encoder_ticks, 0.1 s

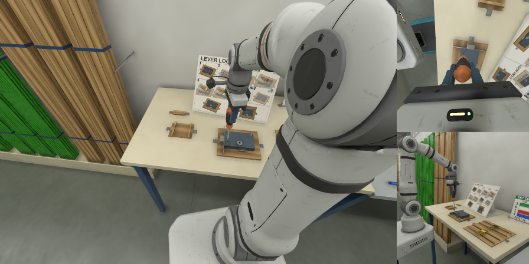R joints 9 -2 119 -1 62 -95, 427 -60 1087, 0 -1 -100, 100 -7 0, 33. Torso joints 477. Base. Camera 1 137 1506, 66 -11 -75, -16 -99 0
2151,2028,3404,2041,2757,967,33,477,0,0,2048

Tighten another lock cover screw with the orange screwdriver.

2150,2032,3410,2041,2748,968,23,477,0,0,2048
